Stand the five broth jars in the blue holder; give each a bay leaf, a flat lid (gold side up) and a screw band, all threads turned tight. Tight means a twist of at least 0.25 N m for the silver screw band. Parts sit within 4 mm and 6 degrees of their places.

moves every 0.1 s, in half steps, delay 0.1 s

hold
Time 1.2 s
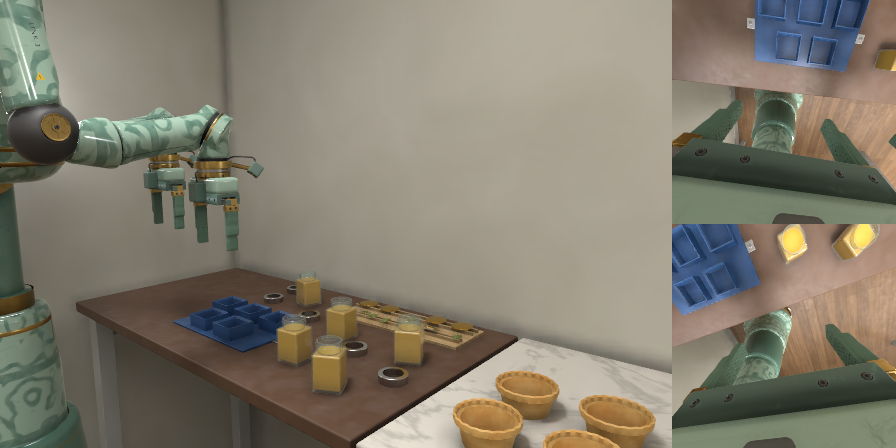C508 R442544493500600499564500423110e395491439 L403541543500600500564500423110e331487540

hold
Le500498519
hold
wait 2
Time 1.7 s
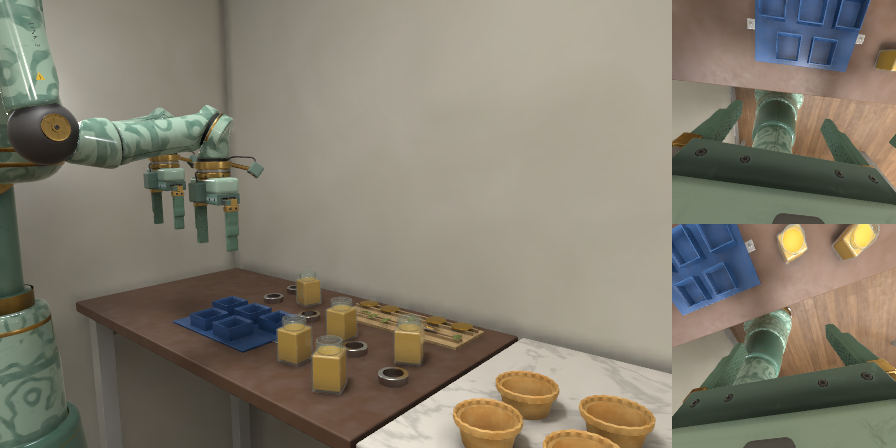C508 R442544493500600499564500423110e395491439 L403541543500600500564501423110e331487543

hold
B500499501
B501492507
B503481517
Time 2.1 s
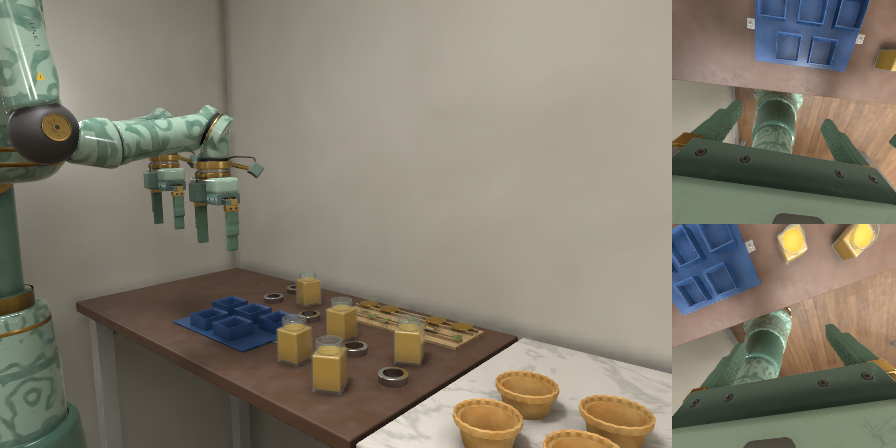C508 R442544493500600499564500423110e395491439 L403541543500600500564500423110e331487543

R502500497 B506469528
B507462534
B507461535
B506466530
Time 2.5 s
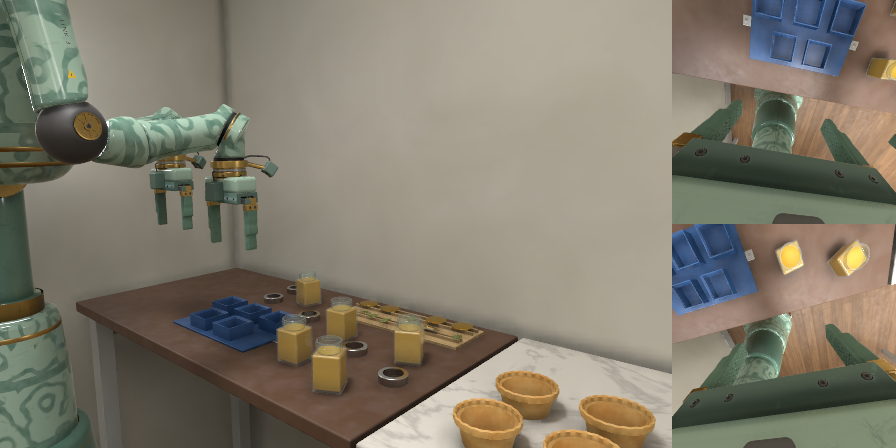C508 R452544492500600499570500429110e407491435 L408541539500600500571500429110e335487534

B505476522
B503488511
hold
hold
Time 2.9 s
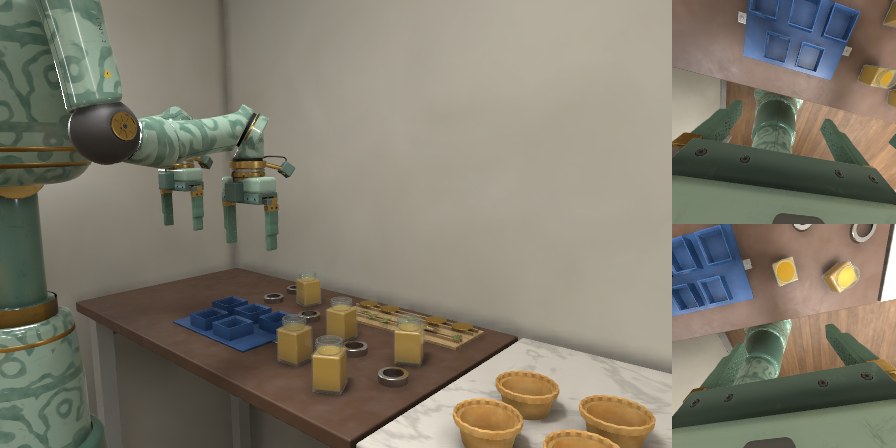C508 R459544493500600499574500433110e419491433 L413541537499600500574501433110e341487527

hold
hold
hold
hold
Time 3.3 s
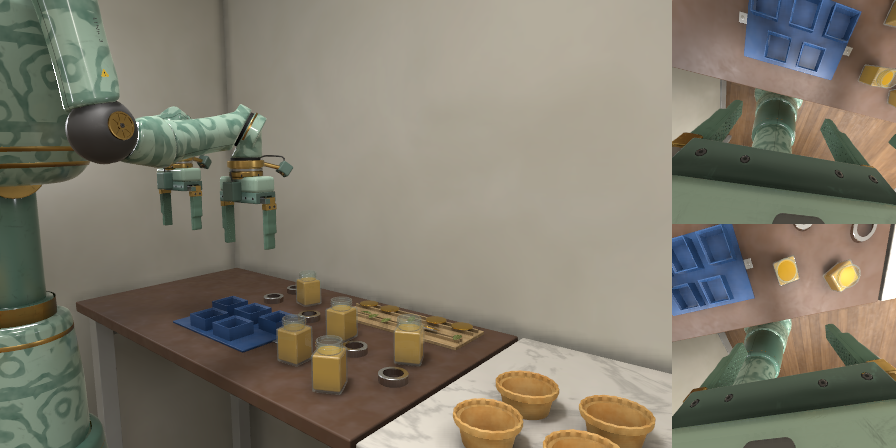C508 R458544493500600499574500432110e418491433 L412541537500600500574500433110e341487527

hold
hold
L498498499
hold
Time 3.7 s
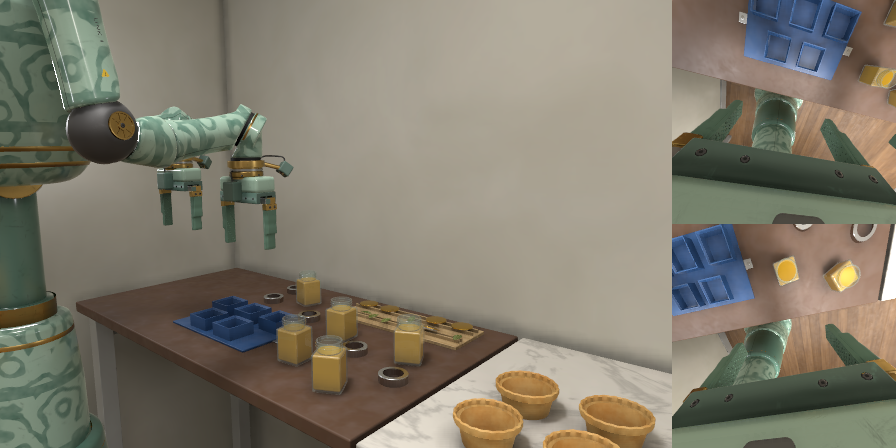C508 R458544493500600499574500432110e418491433 L412541537500600500574500433110e341487527

R500502500 L500502500
R500512500e491514506 L500514500e500512500
R500528500e481532512 L500530500e500530500
R498544499e477544514 L500544500e500542500
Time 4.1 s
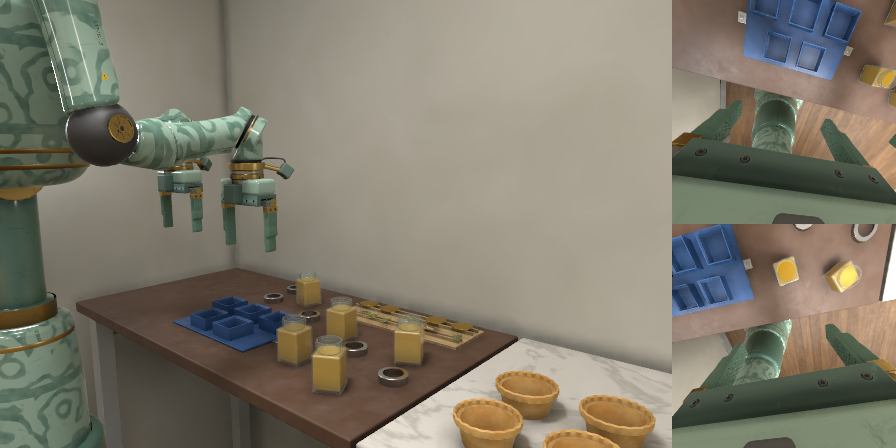C508 R458546493500600500574500432110e418492433 L412543537500600500574500433110e341488527

R500552500e480546513 L500552500e501542503
R500550500e483544513 L500550500e499542502
R500542500e484542511 L500542500e499542502
R500538500e483542513 L498538499e500542500
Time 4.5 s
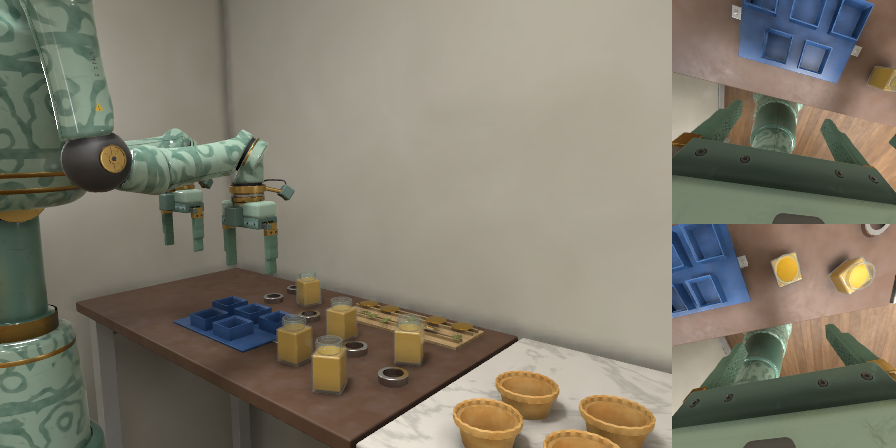C508 R458557493500600499574500432110e414501436 L412554537500600500574500433110e341496528

R500540500e481542516 L498540499e500542500
R500536500e475542522 L500536500e501542498
R500522500e470536526 L500522500e499538497
Re476516520 L500506500
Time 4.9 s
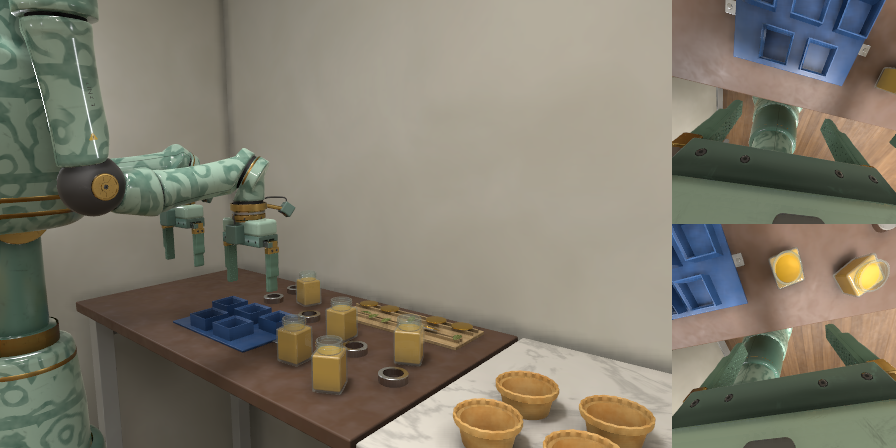C508 R458565493500600500574500432110e409510440 L412562537500600500574500433110e341505528

hold
hold
hold
hold
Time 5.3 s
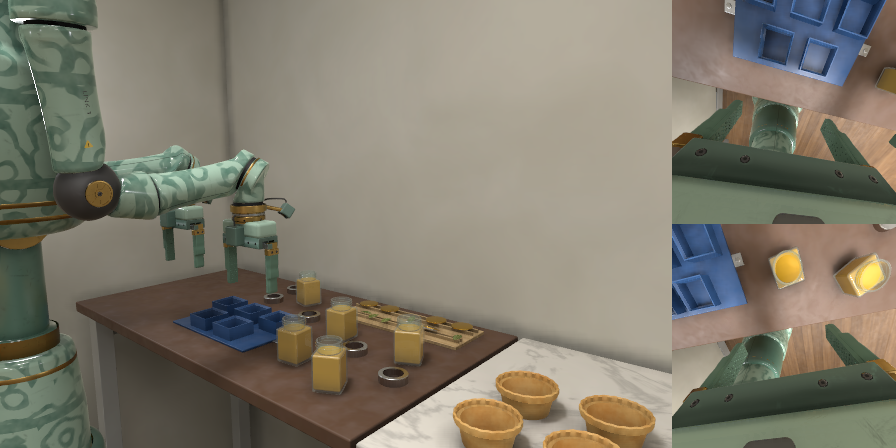C508 R458565493500600499574500432110e406512443 L412562537500600500574500433110e341508527

L498502503
L497514517499506502500
L491532544496512502500e499488554
L480548584495514504500e494476593
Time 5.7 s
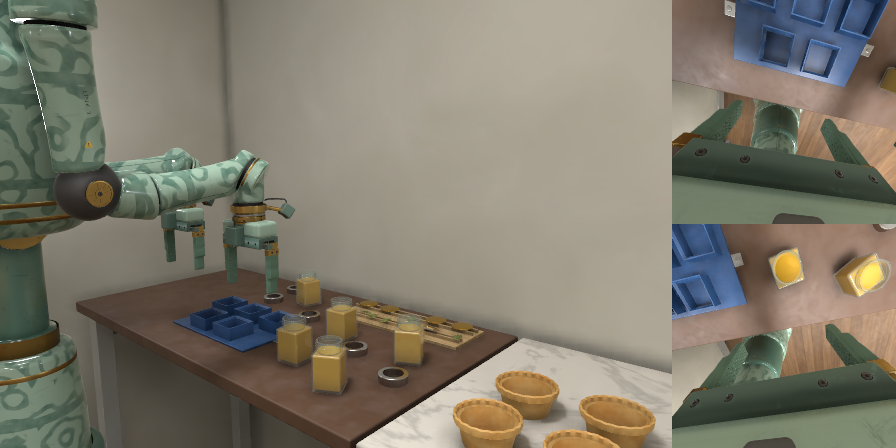C508 R458565493500600499574500432110e407512443 L412564539499600500572501431110e341507529

L464552633494510506500e491460617
L448542678e486446625
L438522702499494497500e480436619
L437500699504486493500e477434601
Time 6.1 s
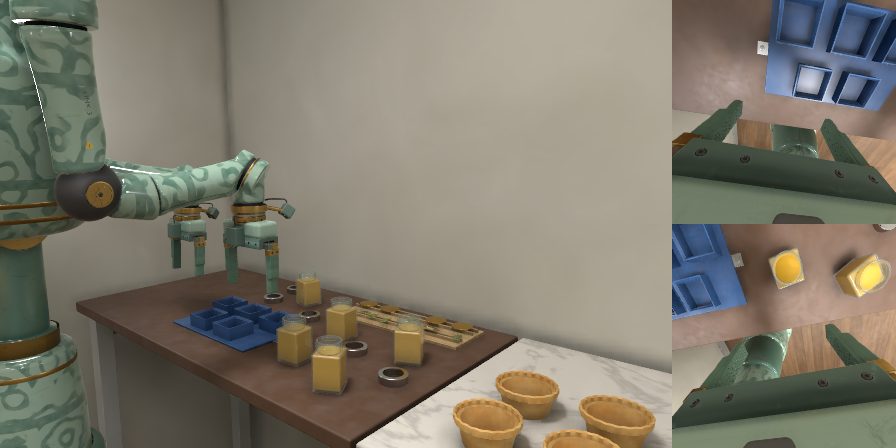C508 R458565493500600499574500432110e406512443 L404574570495600497568501427110e340500551

L448484656507486493500e479446572
L468484593506490494500e486468541
L488492535
hold
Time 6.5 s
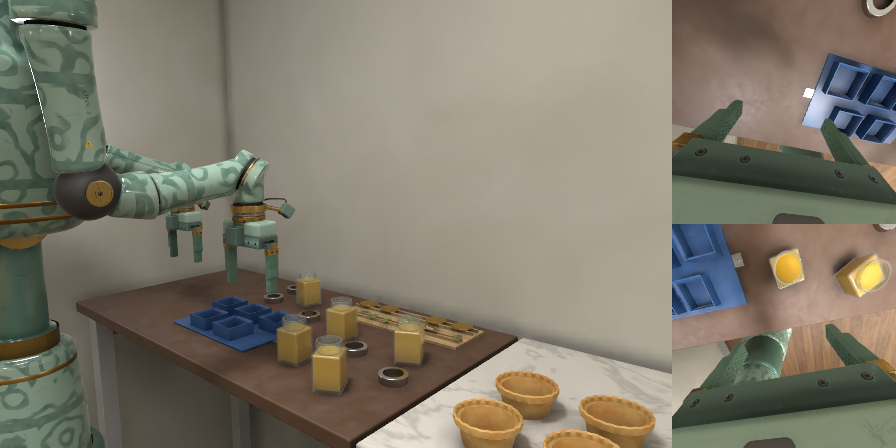C508 R458565493500600499574500432110e407512443 L395572598500600500574500433110e336489567

hold
hold
hold
hold
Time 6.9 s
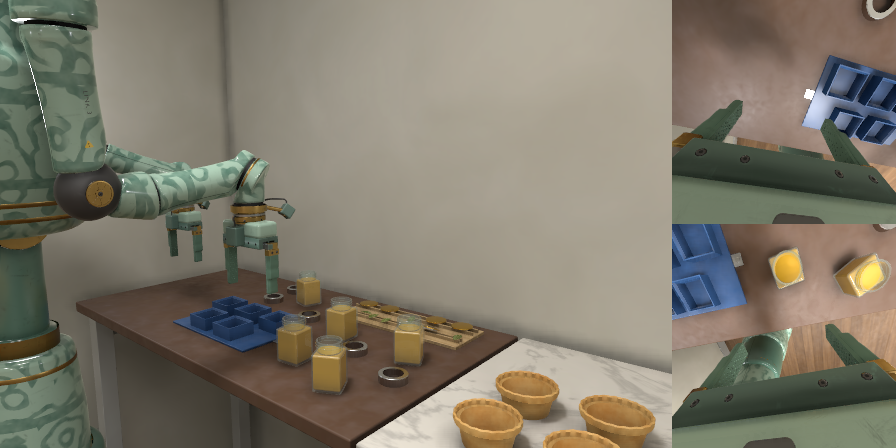C508 R458565493500600499574500432110e407512443 L395572598500600500574500433110e336488567

R500498504
R501496524506496499500e515500502
R505494553510490499500e536498503
R506492577513486498500e560496506
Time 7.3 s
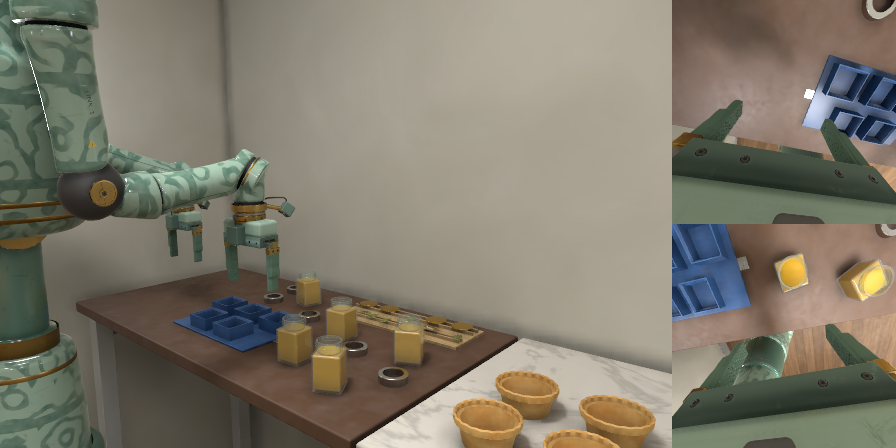C508 R458565497500600502575501434110e408512443 L395572598500600500574500433110e336488567

R505492590514484500500e577490508
R505498586513484501500e590482507
R509506569510486504500e603474505
R518516539502492504500e608466501
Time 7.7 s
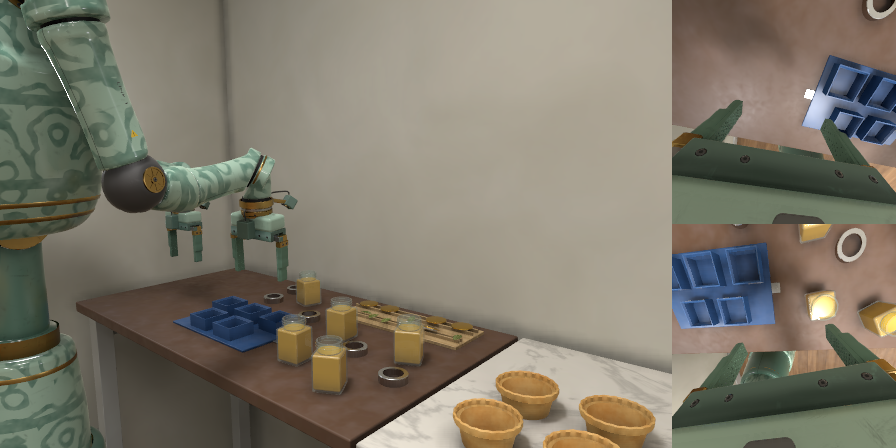C508 R460564515500599511582506443110e423510445 L395572598500600500574500433110e336488567

R534524509496500502500e606456496
R552528481492508502500e596452494
R565528460489514503500e586450490
R571524450488518500500e573454489
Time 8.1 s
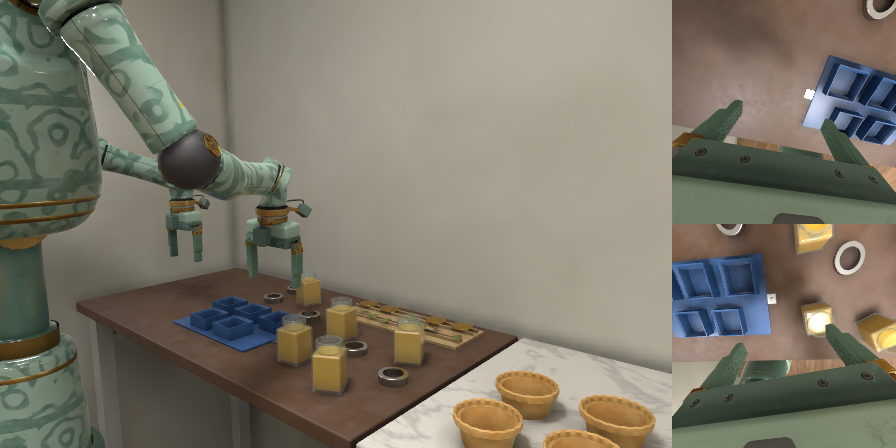C508 R468569516499600506581505442110e445501445 L395572598500600500574500433110e336488567

R565514453489518498500e554462489
R546506465494514499500e534474491
R523502482e518486494
R507500493
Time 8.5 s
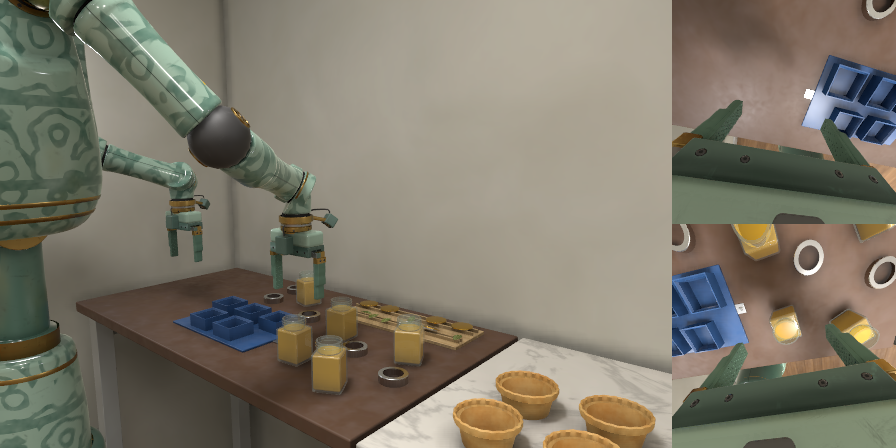C508 R480572507500600500574500433110e457494443 L395572598500600500574500433110e336489567

hold
hold
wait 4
Re503506499 Le496506502
hold
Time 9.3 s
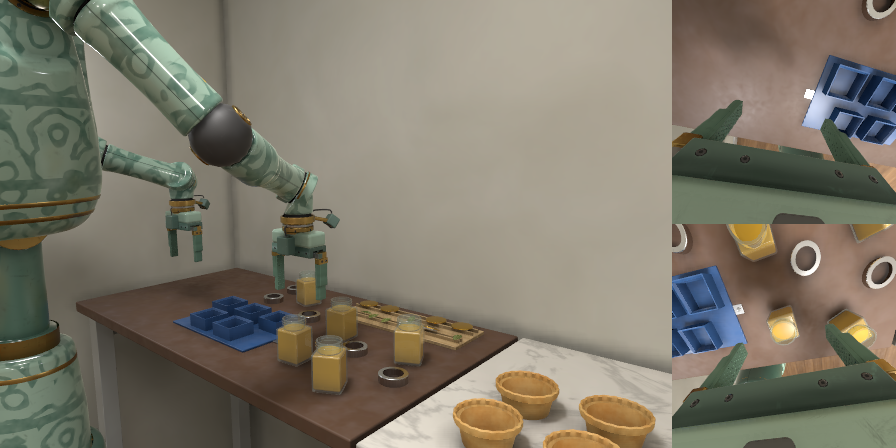C508 R480572507500600500574500433110e457493443 L395572598500600500574500433110e336489567

R500498500e505512496 Le491512506
Re506514494 L500496500e490514508
Re507516493 Le489518507
Re506514494 Le491516506
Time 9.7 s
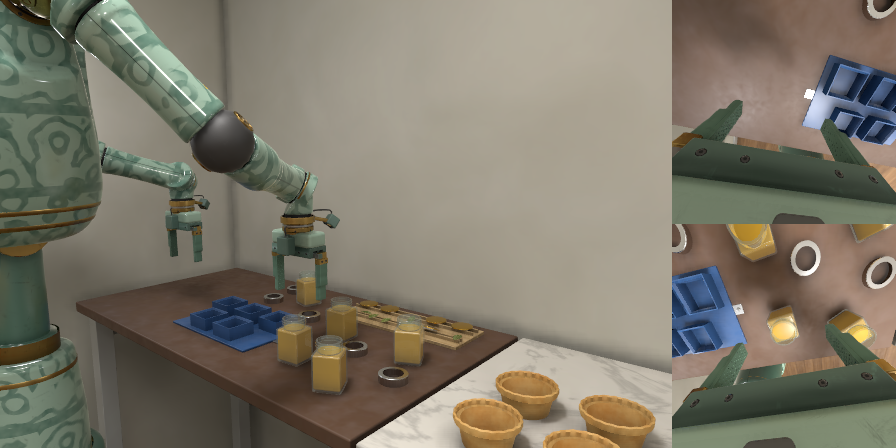C508 R480572507500600500574500433110e458495442 L395572598500600500574500433110e334491568

Re506516494 Le491518506
Re509518494 Le490518508
Re509520494 Le489520510
Re509522494 Le489522510
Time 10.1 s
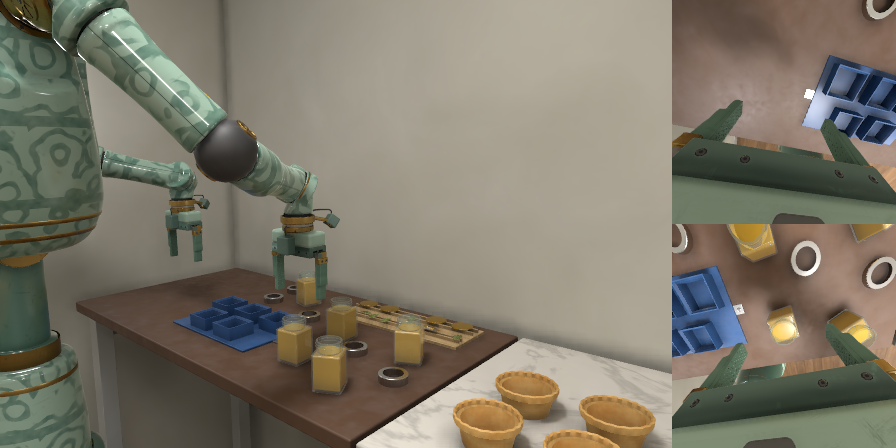C508 R480572507500600500574500433110e460499440 L395572598500600500574500433110e332495570

Re511522493 Le489524510
Re511524493 Le489526510
Re511524493 Le491526511
Re510526495 Le490526513
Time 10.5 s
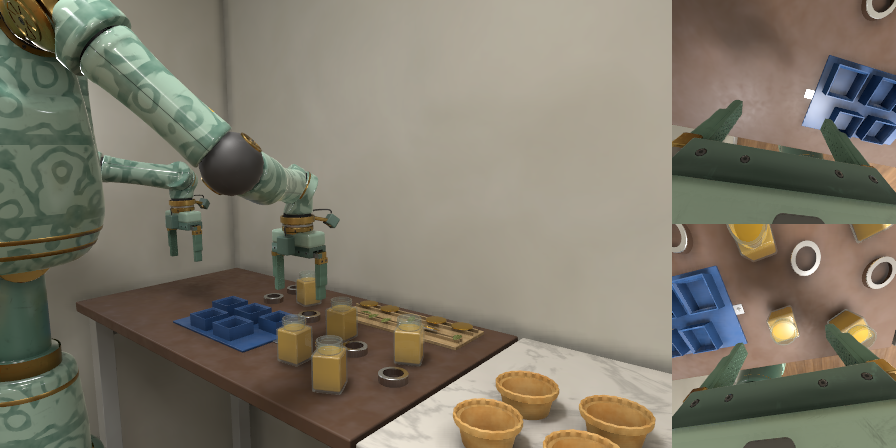C508 R480572507500600501574500433110e462503438 L395572598500600500574500433110e329500572

Re513526494 Le490526513
R498498499e513526494 Le492528514
R498498499e514528497 Le492528514
Re514528497 L498498499e492530514
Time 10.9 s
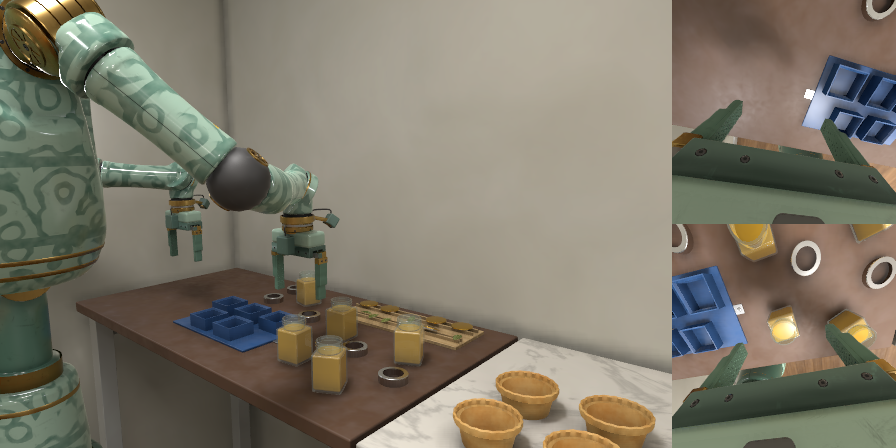C508 R480572507500600501574500433110e464509437 L395572598500600500574500433110e327505575

Re515528498 Le492528514
Re515526498 Le494528513
Re514526500 Le496528514
Re514526500 Le496526514
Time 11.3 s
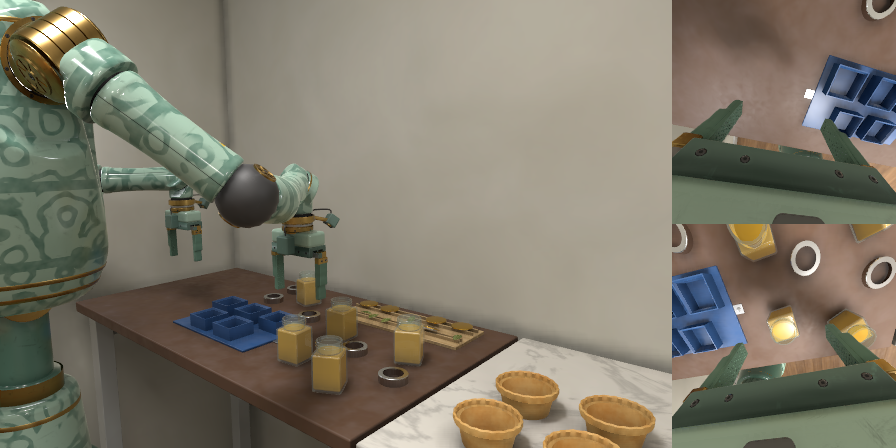C508 R480572507500600501574500433110e467515436 L395572598500600500574500433110e325512577

Re516526501 Le498526515
Re516524501 Le498526515
Re518524502 Le498526515
Re518524502 Le499524516
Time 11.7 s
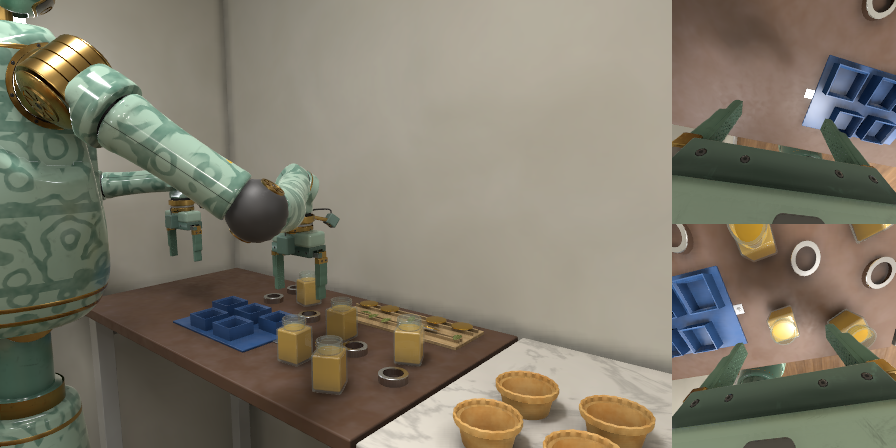C508 R480572507500600501574500433110e471520435 L395572598500600500574500433110e324517580

Re518522502 Le499524516
Re517522503 Le499524516
Re517520503 Le499522516
Re517518503 Le499520516
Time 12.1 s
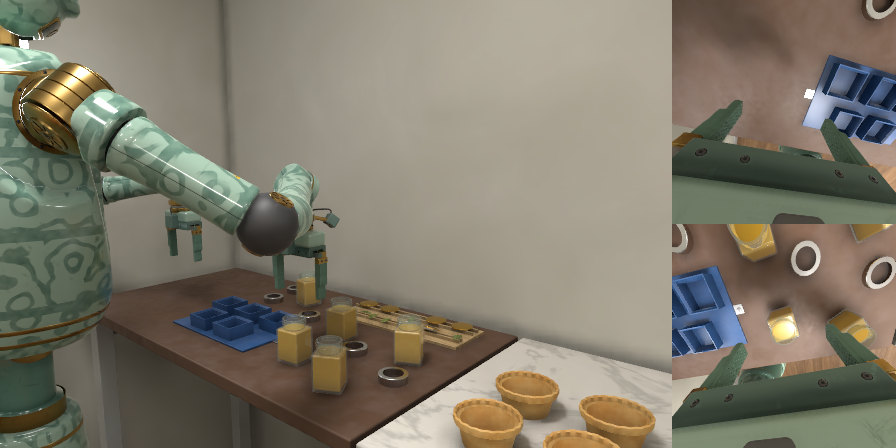C508 R480572507500600501574500433110e474525435 L395572598500600500575500433110e324523584

R499500497e517518503 Le499520516
Re517518503 Le501520517
Re518518504 Le501520517
Re520514505 Le501518517
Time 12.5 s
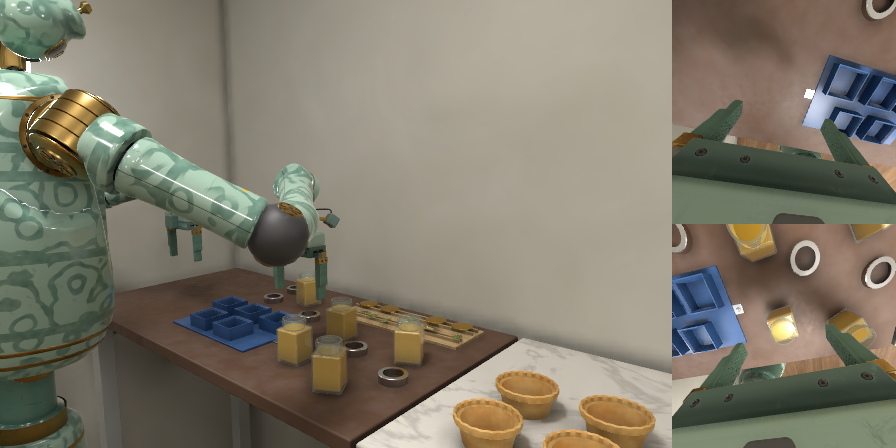C508 R480572507500600501574500433110e478529435 L395572598500600500574500433110e324527587

Re519516507 L498500499e500518519
Re519516507 Le503518518
Re519516507 Le503518518
Re519514507 Le503514518
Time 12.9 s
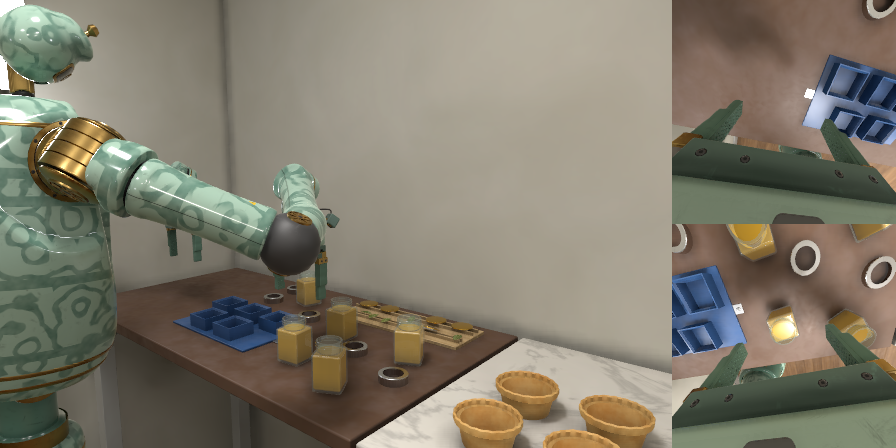C508 R480572507500600501574500433110e482533436 L395572598500600500574500433110e324531591

R500500500497502501500e518514509 Le503514518
Re518512509 L498500499e504514517
R501500498500500500500e516512505 Le504514517
Re517512503 Le504512517
